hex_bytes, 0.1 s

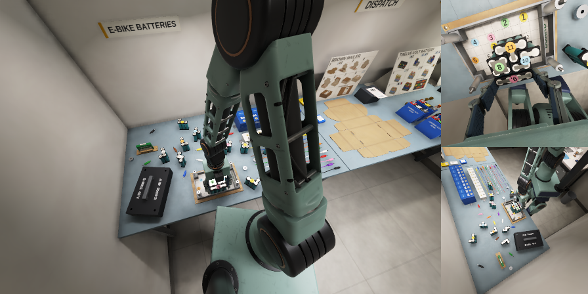R -9 672 230, 5 98 -17, 96 0 27, 81. Base. Camera 753, 0 83 56, 100 0 0

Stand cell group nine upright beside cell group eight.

8048008128008008007D9800800800
